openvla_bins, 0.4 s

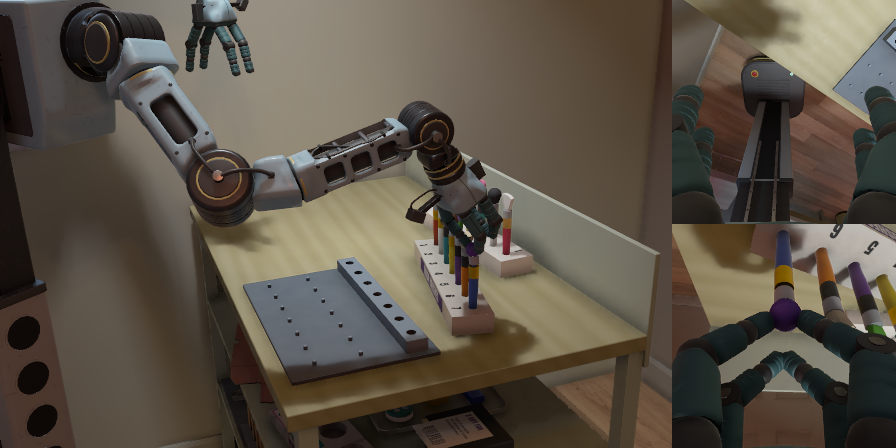R 231 21 1219, 46 73 50, -46 -29 84, 13, tips 18 -13 130, 19 16 130, -19 4 131, -19 -5 131. L -232 -313 1510, 5 94 35, 78 18 -60, 112, tips 19 66 131, 19 -66 131, -19 -66 131, -19 66 131. Base. Camera 610, -5 -94 -35

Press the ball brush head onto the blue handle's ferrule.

129 135 131 128 128 128 1 128 128 128 128 128 128 128 128 128 128 128 128 128 128 128 128 128 128 255 128 128 128 128 128 128 128 128 128 128 128 128 128 128 128
